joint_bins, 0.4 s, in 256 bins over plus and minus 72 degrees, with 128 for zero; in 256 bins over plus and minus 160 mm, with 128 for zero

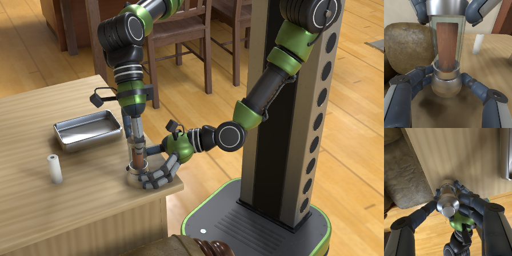R joints -21 14 78 25 -61 139, 560 1 118, -2 -1 -100, -57 -82 2, 40, tips 0 -29 145, 12 28 146, -12 28 147. L joints -19 10 32 127 -47 -52, 558 -1 20, 94 -24 -23, -27 -96 -7, 47, tips 0 32 145, 12 -30 146, -12 -35 145. Torso joints 828. Base. Camera 1147 661 751, -63 -53 -57, -64 77 -1

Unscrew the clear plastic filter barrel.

129 129 127 135 126 116 39 128 135 126 128 122 126 128 122 127 128 128 128 128 128 128 66 128 128 128 128 128 128 128 128 128 128 128 128 128
